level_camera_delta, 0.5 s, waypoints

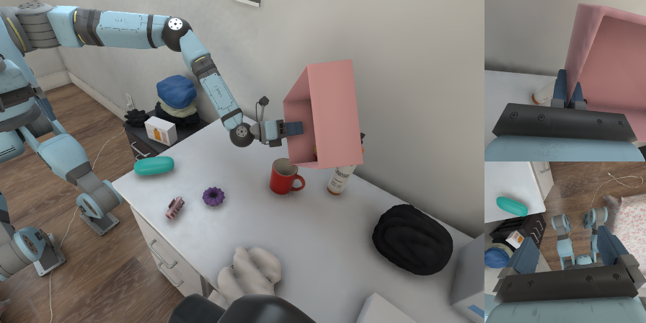R -411 308 386, 0 100 0, -65 0 -76, 94. L 197 458 609, 99 -14 7, -5 -70 -71, 3. Camera 644, 4 71 71, 100 -6 0

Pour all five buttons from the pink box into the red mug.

R500500500 L482500498501499475497
